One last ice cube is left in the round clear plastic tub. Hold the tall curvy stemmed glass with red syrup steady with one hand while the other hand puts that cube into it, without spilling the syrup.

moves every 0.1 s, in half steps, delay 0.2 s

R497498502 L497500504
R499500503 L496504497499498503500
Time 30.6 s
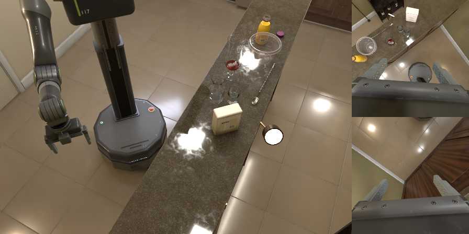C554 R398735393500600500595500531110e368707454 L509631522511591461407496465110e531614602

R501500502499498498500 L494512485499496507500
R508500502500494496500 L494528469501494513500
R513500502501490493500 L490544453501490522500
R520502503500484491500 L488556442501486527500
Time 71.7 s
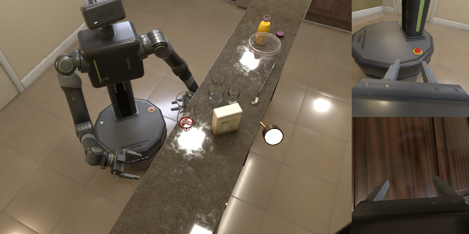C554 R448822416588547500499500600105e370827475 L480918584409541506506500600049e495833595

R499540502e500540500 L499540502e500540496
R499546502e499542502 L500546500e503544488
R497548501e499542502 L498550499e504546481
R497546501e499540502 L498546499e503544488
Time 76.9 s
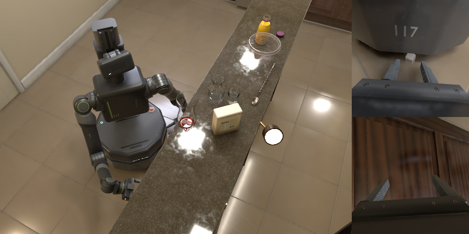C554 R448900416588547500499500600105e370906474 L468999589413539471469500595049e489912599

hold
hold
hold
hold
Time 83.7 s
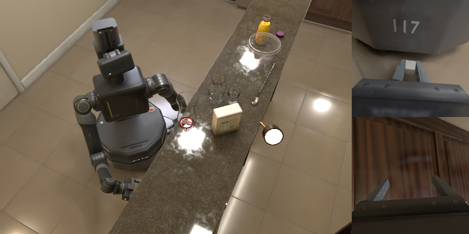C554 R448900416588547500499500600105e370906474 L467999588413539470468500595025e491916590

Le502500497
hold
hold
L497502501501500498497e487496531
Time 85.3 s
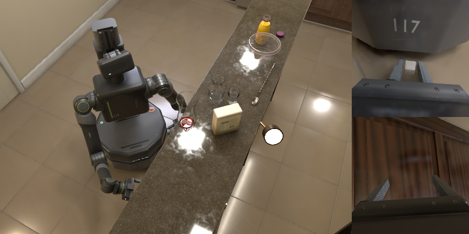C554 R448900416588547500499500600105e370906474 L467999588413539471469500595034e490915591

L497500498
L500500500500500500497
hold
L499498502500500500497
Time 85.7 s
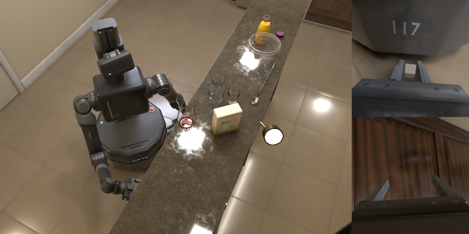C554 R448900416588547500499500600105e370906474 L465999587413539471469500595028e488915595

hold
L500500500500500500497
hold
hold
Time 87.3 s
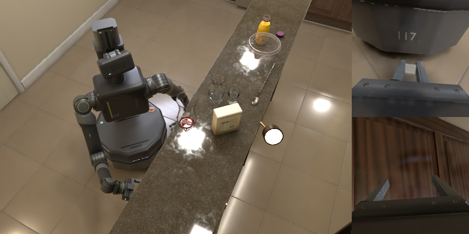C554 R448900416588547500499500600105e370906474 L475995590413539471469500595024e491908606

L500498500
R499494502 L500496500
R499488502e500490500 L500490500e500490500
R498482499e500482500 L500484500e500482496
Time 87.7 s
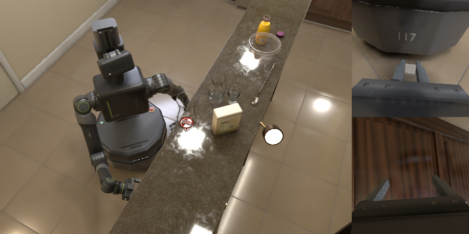C554 R448900416588547500499500600105e370906474 L475995590413539471469500595024e491908607

R498478499e500476500 L500478500e500478496
R499472502e500472500 L500472500e501472498
R499464502e502466501 L500464500e500464500
R500458500e500460500 L500458500e498460503
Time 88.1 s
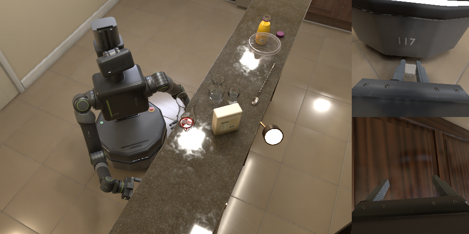C554 R448896416588547500499500600105e370903474 L475991590413539471469500595024e491905607

R500454500e501458498 L500454500e498456508
R499450502e500458496 L500450500e496452516
R497454501e499460497 L500456500e498456508
R497458501e498460499 L499460502e499460502
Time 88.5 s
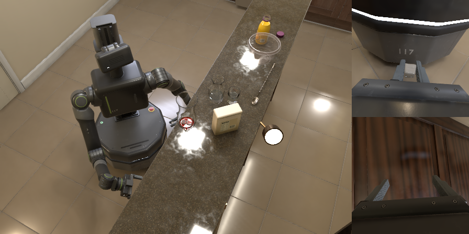C554 R448886416588547500499500600105e370894474 L475981590413539471469500595024e490896608

R500462500e500460500 L498460499e500462500
R500460500e500460500 L499460502e500460500
R499460502e500460500 L500460500e500460500
R497462501e499462502 L500462500e499462497
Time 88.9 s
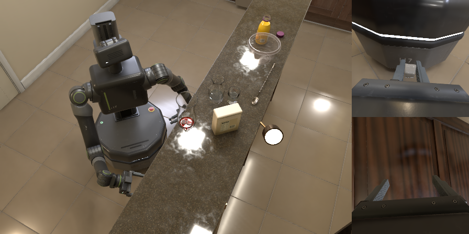C554 R448876416588547500499500600105e370883474 L475971591413539471469500595024e490884610

R497460501e500460500 L500460500e500462500
R499460502e500460500 L498462499e501462498
R499462502e500460500 L499462502e500462496
R499460502e500460500 L500460500e500460500
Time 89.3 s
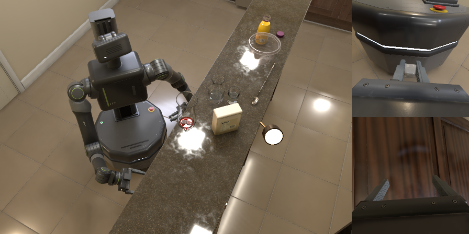C554 R448868416588547500499500600105e370877474 L475963590413539471469500595024e490878610

R498458499e501460498 L500460500e499460502
R498460499e501460498 L500462500e499462502
R499460502e500462500 L500460500e499462502
R499460502e500462500 L499460502e499460502
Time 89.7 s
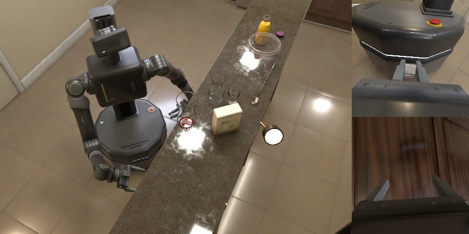C554 R448859416588547500499500600105e370868474 L475955590413539471469500595024e490869610

R497464501e499462502 L499464502e500464496
R497464501e499462502 L498464499e501464494
R499458502e500460500 L498458499e500460500
R499456502e501458498 L500458500e499458502
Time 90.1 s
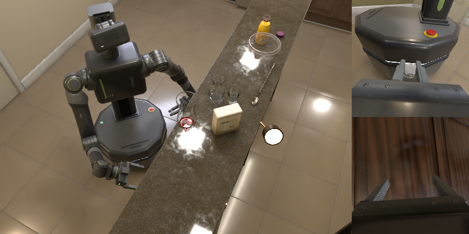C554 R448851416588547500499500600105e370860474 L475946591413539471469500595024e490861610

R499458502e501460498 L500460500e500460500
R498462499e500460500 L500462500e501462498
R498462499e500460500 L499462502e501462498
R497460501e500460500 L500462500e501462498
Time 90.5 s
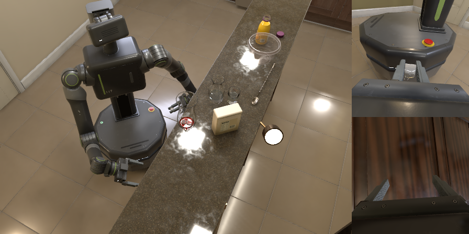C554 R448842416588547500499500600105e370851474 L475937590413539471469500595024e490852610

R499460502e500462500 L500462500e501462498
R499460502e500462500 L500460500e498460503
R499460502e500462500 L497460501e498460503
R497462501e500460500 L499462502e499462497
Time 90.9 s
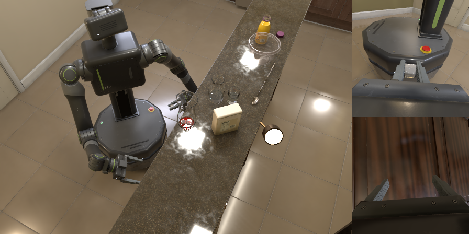C554 R448834416588547500499500600105e370842474 L475929590413539471469500595024e490843609

R497460501e500460500 L500462500e501462498
R497462501e500462500 L500462500e501462498
R499462502e500462500 L499462502e500462500
R499462502e500462500 L497462501e500462500
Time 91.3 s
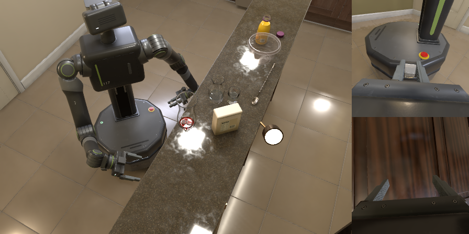C554 R448825416588547500499500600105e370834474 L475920590413539471469500595024e490835609

R497462501e500462500 L498462499e501462498
R497460501e500460500 L500462500e501462498
R497460501e501460498 L500460500e500462500
R499458502e501460498 L499460502e499460502
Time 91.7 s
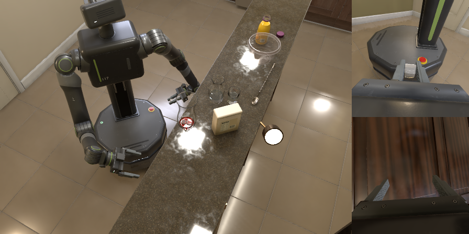C554 R448817416588547500499500600105e370825474 L475912590413539471469500595024e490826609

R499460502e501460498 L499460502e500460500
R499462502e500460500 L500462500e501462498
R497462501e500462500 L498464499e500464496
R497464501e500462500 L497466501e501466494
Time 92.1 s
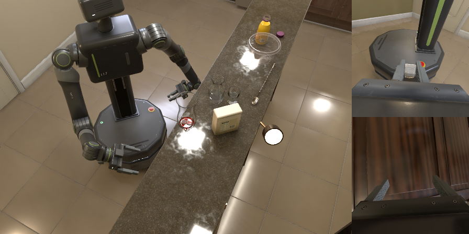C554 R448808416588547500499500600105e370817474 L475903591413539471469500595024e490818609

R497470501e501464503 L497470501e502470485
R499478502e501472503 L500478500e503476486
R499484502e502482501 L500484500e502484492
Le500492500
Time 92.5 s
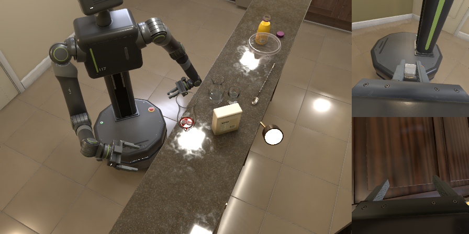C554 R448801416588547500499500600105e369808474 L475896590413539471469500595024e490810608

R497494501
hold
hold
hold
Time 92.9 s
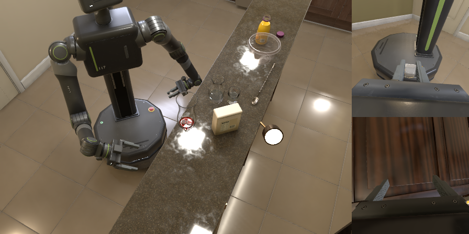C554 R448800416588547500499500600105e370806474 L475895590413539471469500595024e491808607

L500496500
R497492501e500492500 L500492500e500492500
R497484501e500482500 L499484502e501484498
R499476502e500476500 L497476501e499476497
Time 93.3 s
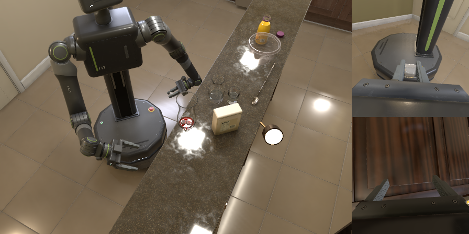C554 R448799416588547500499500600105e369806474 L475895590413539471469500595024e491807607

R499470502e500470500 L497470501e500470500
R497462501e501464498 L500464500e500464500
R497456501e499460497 L500456500e499458506
R497450501e500456496 L497450501e497452514
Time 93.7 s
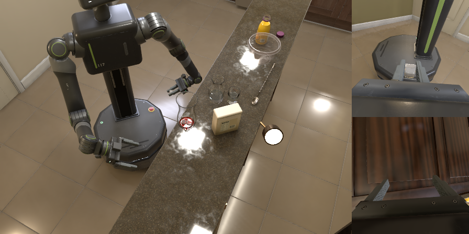C554 R448794416588547500499500600105e370801474 L475889590413539471469500595024e491803607

R499448502e500456496 L497450501e497452514
R499454502e501458498 L499456502e500458504
R497460501e500460500 L500460500e501462498
R497462501e500460500 L500460500e501462498
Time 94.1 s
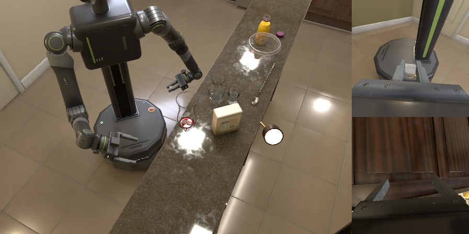C554 R448783416588547500499500600105e370792474 L475879590413539471469500595024e490793610

R497460501e500460500 L497460501e500460500
R497460501e500460500 L497462501e499462497
R496458502e500460500 L497460501e500460500
R499460502e500460500 L500460500e501460498
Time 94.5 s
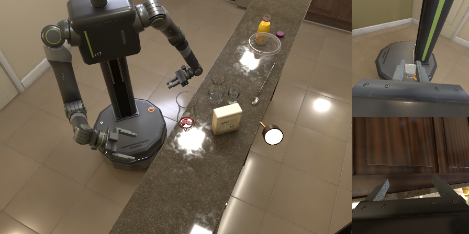C554 R448774416588547500499500600105e370781474 L475869590413539471469500595024e490782609

R499462502e502460501 L499462502e502462497
R497458501e501460498 L499460502e500460500
R497458501e501460498 L497458501e498460503
R497460501e500460500 L497460501e499460502
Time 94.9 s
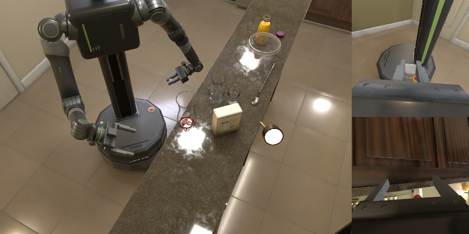C554 R448766416588547500499500600105e370775474 L475861590413539471469500595024e490776609

R496462502e500460500 L500462500e501462498
R496460502e500460500 L500462500e501462498
R497460501e500460500 L499462502e501462498
R499462502e500460500 L497462501e501462498
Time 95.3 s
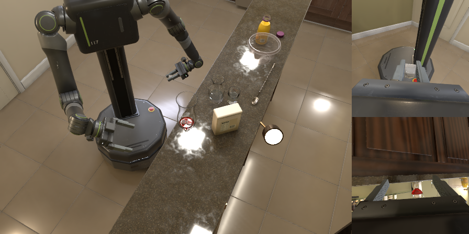C554 R448757416588547500499500600105e370766474 L475853590413539471469500595024e490767610

R499462502e502460501 L497462501e499462497
R497458501e501460498 L497460501e499460502
R497458501e501460498 L499460502e499460502
R496462502e500462500 L499462502e501462498
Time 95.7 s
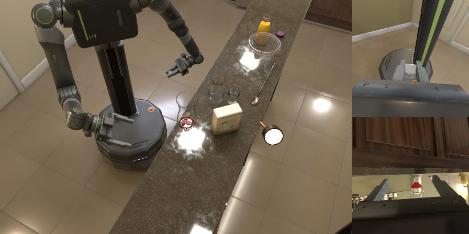C554 R448749416588547500499500600105e370757474 L475844590413539471469500595024e490758609

R496462502e500462500 L500460500e501462498
R497460501e501460498 L498460499e500460500
R497458501e501460498 L497460501e500460500
R497460501e500460500 L497462501e499462497
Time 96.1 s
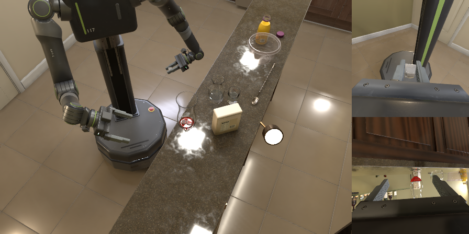C554 R448740416588547500499500600105e370749474 L475835590413539471469500595024e490750609

R497460501e500460500 L499462502e501462498
R497462501e500460500 L499460502e500462500
R498460503e500460500 L497460501e500460500
R498460503e500460500 L497460501e501460498
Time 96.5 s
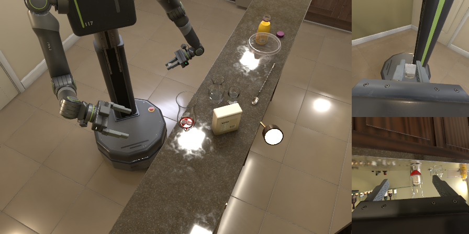C554 R448731416588547500499500600105e370740474 L475827590413539471469500595024e490741609

R497460501e500460500 L497462501e502462497
R497464501e500460500 L499464502e502464492
R497470501e501462503 L500472500e504470481
R496480502e501472503 L497480501e503478486
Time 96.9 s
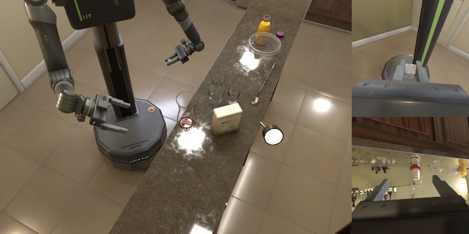C554 R448723416588547500499500600105e370731474 L475818590413539471469500595024e490732609

R496486502e500484500 L497486501e500486496
hold
hold
hold
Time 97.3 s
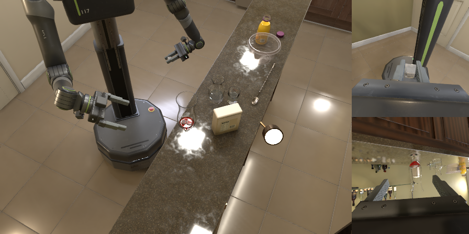C554 R448719416588547500499500600105e369726475 L475815590413539471469500595024e491728607

E511491
E535469
E564442
E583425
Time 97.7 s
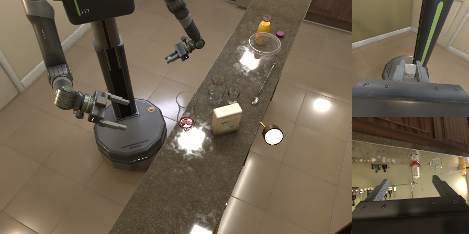C554 R448719416588547500499500600105e369726475 L475815590413539471469500595024e491727607

E580427
R499498501 E557449
hold
hold
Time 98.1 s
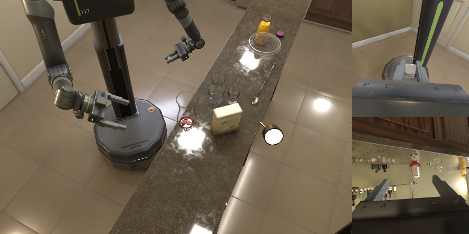C554 R448719416588547500499500600105e369726475 L475815590413539471469500595024e491727607

hold
hold
hold
hold
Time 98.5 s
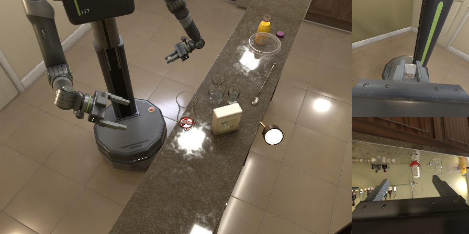C554 R448719416588547500499500600105e370726475 L475815590413539471469500595024e491727607

L501492492498502497500
L502484479494506495500
L504470465487510489500
L507458448484514485500
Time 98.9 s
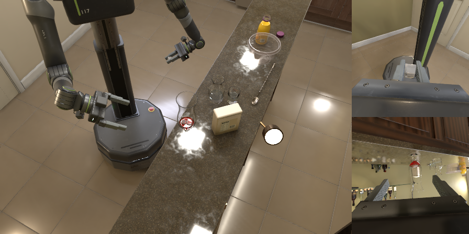C554 R448719416588547500499500600105e370726475 L475813589413540472470502595024e490727608

L509448437481518484500
L509444431479520481500
L511444430479520481500
L512444427477520482500
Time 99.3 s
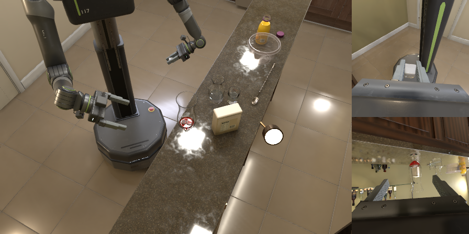C554 R448719416588547500499500600105e370726475 L478804577415547477483517597024e490721617

L512444427477520482500
L510442429477520482500
L512442427477520482500
L512444427477518482500
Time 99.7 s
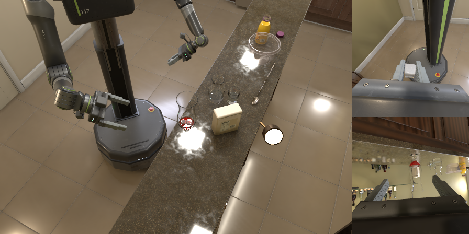C554 R448719416588547500499500600105e370726474 L481792560419556482503534594024e493717620

L512444427477518482500
L512444427477520482500
R501500502 L512444427477520482500
R510500503500498500500 L512444427479520481500
